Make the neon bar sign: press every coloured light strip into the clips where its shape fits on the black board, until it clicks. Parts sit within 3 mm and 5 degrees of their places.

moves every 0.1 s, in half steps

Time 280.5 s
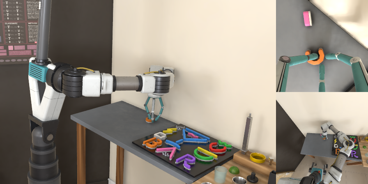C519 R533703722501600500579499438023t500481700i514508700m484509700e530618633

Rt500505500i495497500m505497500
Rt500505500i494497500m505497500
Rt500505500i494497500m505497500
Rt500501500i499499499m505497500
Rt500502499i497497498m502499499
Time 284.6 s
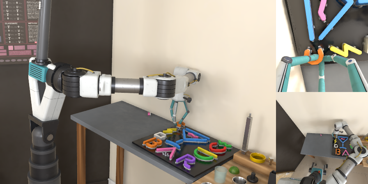C519 R564697696500600502401500489006t500485700i505503699m493503699e533615610

R497516500
R497514500
R497510500
R497506500
hold
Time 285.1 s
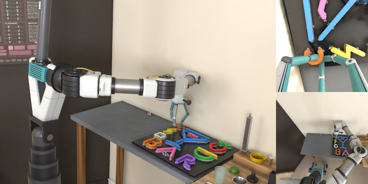C519 R564700696500600503401500489006t500485699i505503699m493503699e533616610

hold
Rt500517494i492489495m508490495
R497498500t500506498i498496498m503496498
Rt500499500i501500500m499500500
R497496500t500499500i501500500m499500500
R497490500t500498500i502500500m498500500
R497484500t500498500i503501500m498501500
R497476500t500495500i507503500m493504500
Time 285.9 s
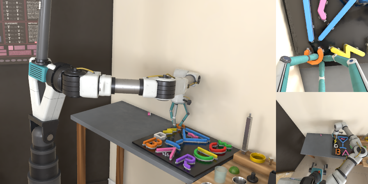C519 R564699696500600503401500489012t500482700i507505699m491504699e533616610

R498470501t500490500i514507500m488507500
R506474501499508496500t500493500
R514480502497520490500t500498500
R524488502495534484500t500503500
R530492503495544479500m500501501
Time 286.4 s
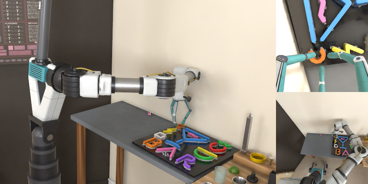C519 R567695696505600501400505498036t500475700i520512699m479511699e533614611

R530496503495544479500
R525498504497536482500
R514502502499522488500
R506508501
R500518500
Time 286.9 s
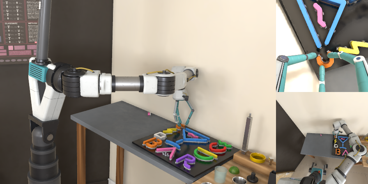C519 R573696696515599497403515520035t500476700i521512699m479512700e533612614

R497524500
R497528500i500500501
R499534498
R500534497i499502502m498503501
Ri498503502m497504502
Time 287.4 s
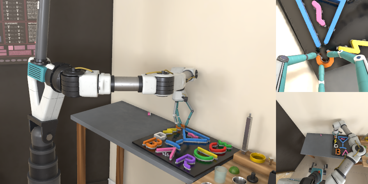C519 R572697697515599498403515521033t500476700i522509698m481509698e533614615

Ri498504503
Ri498505503m497506503
Ri498506503m496506503
Ri498506504m496507504
R502524496t500499500i498507504m495508504
R502516496i498508504m494508504
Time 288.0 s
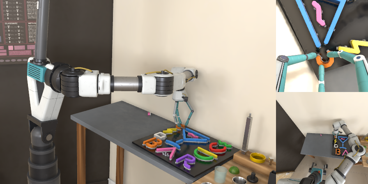C519 R572697697515599497403515521033t500476700i522510698m481510698e533614615

R491500504m494509503
R470482517502500499500i499508503m494508503
R437470543506498501500m494508503
R404468575510498503500e496486532
R383472597511496505500i501499499m502497498
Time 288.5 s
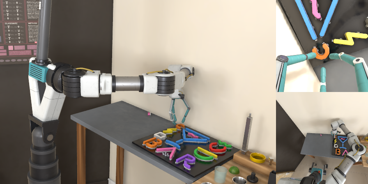C519 R565694702514599499403514521043t500475700i520518702m474519702e533612617

R373484612512496506500i501495498m504494497
R374494616512496506500i501495498
R374498616515496507500i501497499
R375500618515496507500
R378504618515496507500
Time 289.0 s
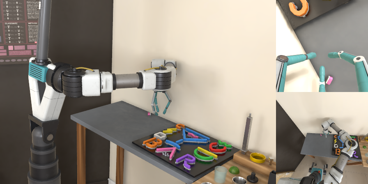C519 R540692727510599509402508519037t500475700i521513700m478513699e530612632

R391512611512496506500
R411522599511498505500e470518578
R436528576508498504500
R462524547
R482516523
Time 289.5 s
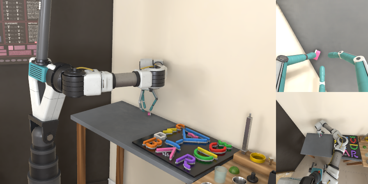C519 R522697747506599515402504517037t500475700i521513700m478513699e524616647

R493508507503500500500
hold
hold
hold
R499510496509498509500
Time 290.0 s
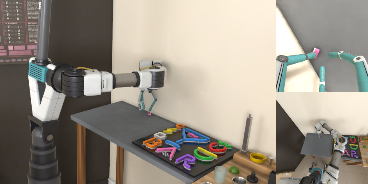C519 R522698748506599516402503517037t500475700i521513700m478513699e524616648

R503518493516496515500
R504524492516498515500
R501520494
R494512495
R493504490
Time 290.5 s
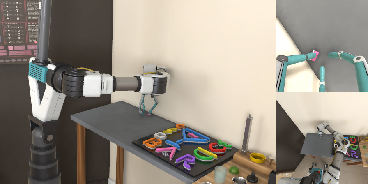C519 R522701747498597524401494516037t500475699i521513700m478513699e527621641

R490504480
R489504468
R486502456
R484500447
R482496441
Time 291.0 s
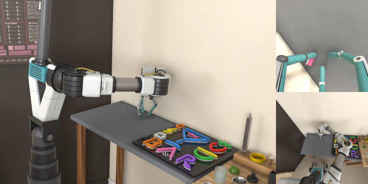C519 R520702741499597524401494516037t500475700i521513700m478513699e529621635

R480496438
R480498438
R481498440
R484498447
R484498455
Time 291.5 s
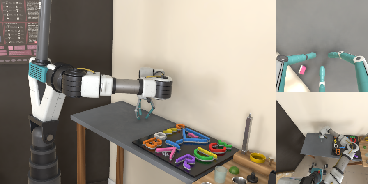C519 R517702728499597524401495516037t500475700i521513700m478513699e532621623

R488498467
R491496477
R495490486
R496482495
R498478501494496499500
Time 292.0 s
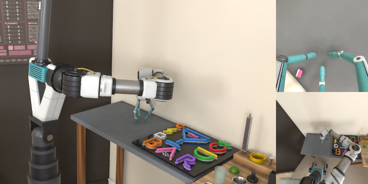C519 R515701724498597524401494516037t500475700i521513700m478513699e533620619

R499478506488494497500
R500484510480490497500
R499488513475488496500
R499494513472486496500
R499496513472486496500
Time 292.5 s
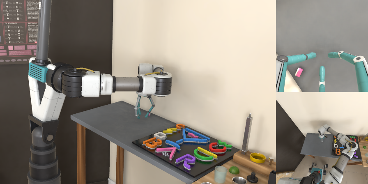C519 R516699724499599511401498510037t500475700i521513700m478513699e531617629

R500496510478490496500
R500498507486492498500
R500498503492496499500
hold
hold
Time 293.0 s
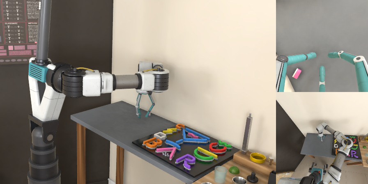C519 R516698725500600500400500505037t500475700i521513700m478513699e528616637

hold
R499498513503500498500
R503496528508502497500
R508496556515502494500
R512496578520504493500
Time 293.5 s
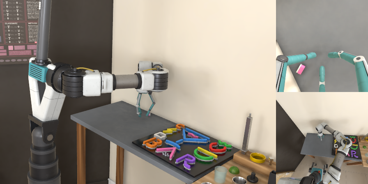C519 R518698731502600505400502505037t500475700i521513700m478513699e528616639

R515500593523504491500e484504536
R515504595526504491500
R512508578521504492500
R509512553515502494500
R504514529
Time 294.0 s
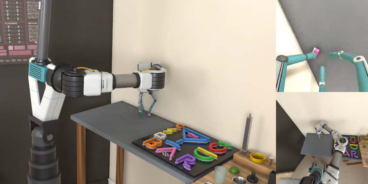C519 R521700748507598518401506508037t500475700i521513700m478513699e525618646

R499514513
R498514504
R497512500
hold
hold
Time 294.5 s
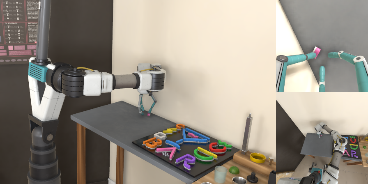C519 R522702749508598520401507508037t500475699i521513700m478513699e525619647

R496504495
R497504490
R495504479
R493504470
R492504461
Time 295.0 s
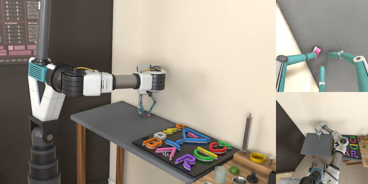C519 R521702746508598520401507508037t500476699i521513700m478513699e526619645

R493504453t500499501
R491504447
R491504443
R489504441
R491504443t500499500
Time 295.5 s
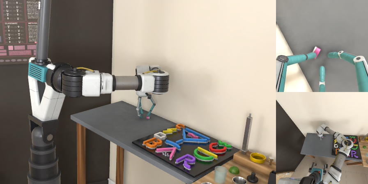C519 R520702736508598520401507508037t500475700i521513700m478513699e529618635

R492504449
R493504456
R494504467
R495502476
R495496486
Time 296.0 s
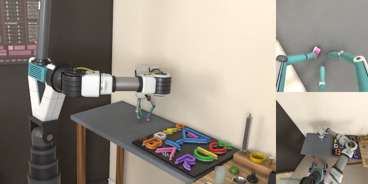C519 R519702729508598520401507508037t500475699i521513700m478513699e531618628

R497486492t500499501
R498480497495500504500
R501476502491500504500
R502480503485498506500t500501499
R502486506480498507500
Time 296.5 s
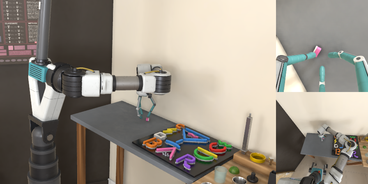C519 R519699728505599514400504507038t500475700i521513700m478513699e531616630

R504492505477498506500
R504494505477498506500
R502496503482498506500
R500496503486498505500
hold
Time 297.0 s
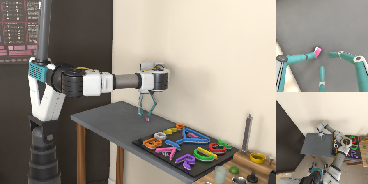C519 R520698728500600501400500506037t500475699i521513700m478513699e528616639

hold
hold
hold
R499508498
R500520500500502500500
R500524500
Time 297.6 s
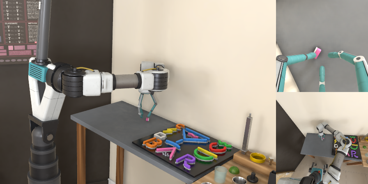C519 R520700728500600500400500506037t500475699i521513700m478513699e528617640

R500520500
R503510500
R506506498
R512506499t500499501
R512508499
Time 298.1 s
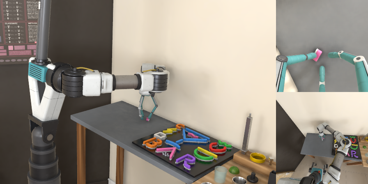C519 R521702728500600500400500507037t500475699i521513700m478513699e528618640

R512506499
R509504499
R510502497
R512498499
R509484499
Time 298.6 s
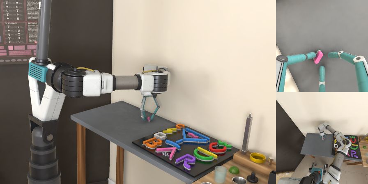C519 R524703728500600500400500506038t500475700i521513700m478513699e528619639

R504472499
R502470499e500482500
R502474499
R504484499
R507494500
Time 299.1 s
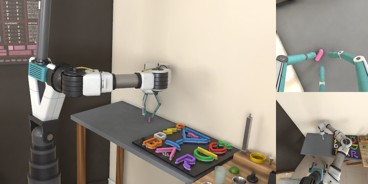C519 R526699728500600500400500507038t500475700i521513700m478513699e528615639

R507498500
hold
hold
hold
R498510501t500503500i497498500m502499500
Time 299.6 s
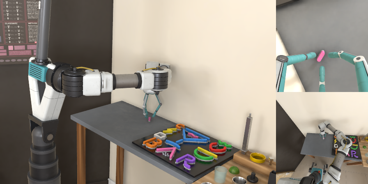C519 R527699728500600500400500507038t500475700i521513700m478513699e528615639

R500522500499498498500t500506500i495497500m504498500
R500526500m504498500
R500520500t500506500i495497500m504498500
Rt500506500i495497500m504497500
R497502500t500506500i495497500m504497500
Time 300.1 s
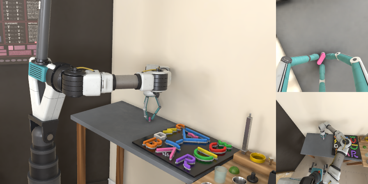C519 R527703728500600500400500506020t500485700i514508700m484509699e528617639

Rt500506500i495497500m504497500
Rt500501500i499499500m504498500
Rt500504498i496497498m503498499
Rt500511496i488492495m511493496
Rt500517494i480488491m519489492
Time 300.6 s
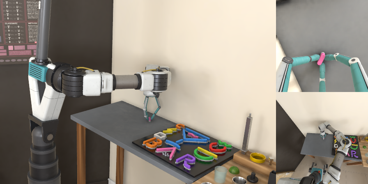C519 R527703728500600500400501506013t500487699i509507699m488508699e528618639

R497496500t500519493i479486491m521486491
R497488500i485487492m518486491
R498476497t500519492i490485494m511488494
R499456488500498500500t500518493i491485494m510487494
R502440472500494500500i491484494
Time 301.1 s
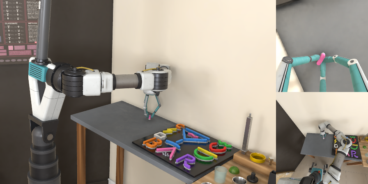C519 R527699727501600500400501505007t500487699i504507697m494507697e528616639

R508438430500486500500i492483494m509486494
R515448388500476500500
R520466354500470500500
R523482340500466500500t500519493i494483495m508486495
R523490338498466501500
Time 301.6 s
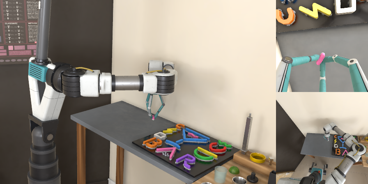C519 R531691702501600501401501487007t500486699i504506697m494506697e533612616

R525494336498466501500
R524496335498466501500t500520493i495483495m506486495
R524498335498466501500i485488492m514490493e478500336
R522498336497464500500
R522498336497464500500
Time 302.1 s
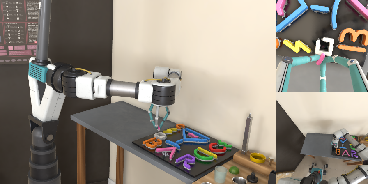C519 R537691667501600501407501462007t500487699i503506697m494506697e530612581

R522496336497464500500
R522498336498466501500
R523498338498466501500
R524502342498466501500
R520506357497470500500
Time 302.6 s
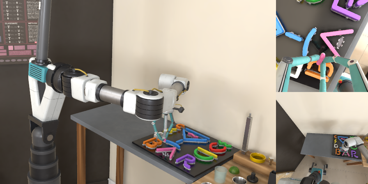C519 R542691633500600500419501441007t500487699i503507697m494506697e516614551

R515510378497474500500t500518494i486486492m514488493
R509512414499482498500
R505512449500488500500
R501508477
hold
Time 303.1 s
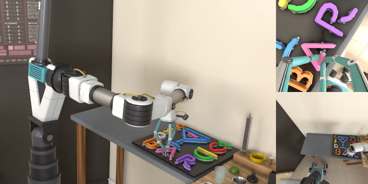C519 R544694619500600500426500432007t500487699i503506697m494506697e505615538

hold
hold
R496498495506498495500
R496500491513498493500
R495508489513498493500
R495516494i487485492m513487492
